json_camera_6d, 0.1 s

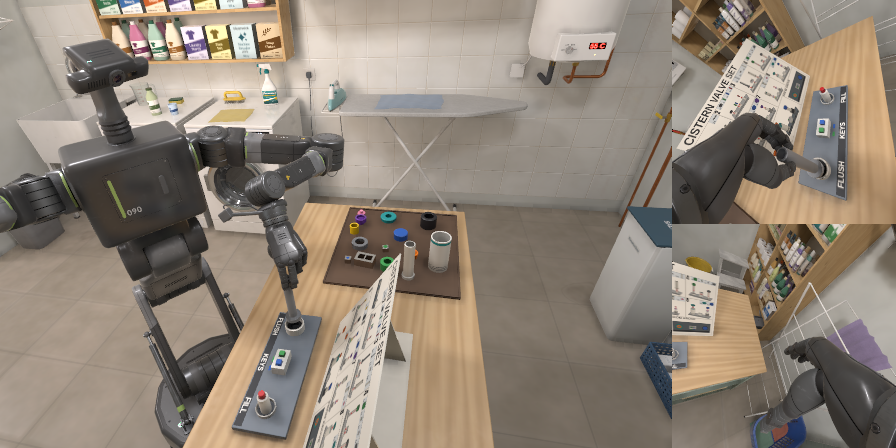R -442 117 465, 6 82 57, 59 43 -68, 96, tips 15 -12 123, 21 106 124, 4 106 125, -13 107 122, -28 104 102. L -118 135 898, 7 82 57, -44 -49 75, 14, tips 15 -31 124, 24 -60 125, 6 -59 125, -10 -43 56, -22 -42 50. Base. Camera 1654, -6 -82 -57
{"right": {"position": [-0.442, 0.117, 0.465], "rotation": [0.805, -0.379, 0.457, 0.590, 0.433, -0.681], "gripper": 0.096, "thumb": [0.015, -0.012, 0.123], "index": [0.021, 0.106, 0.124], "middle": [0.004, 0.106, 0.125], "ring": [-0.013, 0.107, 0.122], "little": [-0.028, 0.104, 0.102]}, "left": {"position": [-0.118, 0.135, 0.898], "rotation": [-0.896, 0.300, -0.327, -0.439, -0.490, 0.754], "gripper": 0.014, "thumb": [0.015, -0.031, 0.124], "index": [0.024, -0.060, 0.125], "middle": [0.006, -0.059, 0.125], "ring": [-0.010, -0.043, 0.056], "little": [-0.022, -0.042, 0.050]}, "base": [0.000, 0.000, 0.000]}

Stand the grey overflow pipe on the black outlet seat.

{"right": {"position": [-0.442, 0.117, 0.465], "rotation": [0.805, -0.379, 0.457, 0.590, 0.434, -0.681], "gripper": 0.096, "thumb": [0.015, -0.012, 0.123], "index": [0.021, 0.106, 0.124], "middle": [0.004, 0.106, 0.125], "ring": [-0.013, 0.107, 0.122], "little": [-0.028, 0.104, 0.102]}, "left": {"position": [-0.117, 0.135, 0.899], "rotation": [-0.896, 0.300, -0.326, -0.439, -0.490, 0.753], "gripper": 0.000, "thumb": [0.017, -0.047, 0.119], "index": [0.022, -0.051, 0.122], "middle": [0.006, -0.051, 0.122], "ring": [-0.010, -0.043, 0.056], "little": [-0.022, -0.042, 0.050]}, "base": [0.000, 0.000, 0.000]}
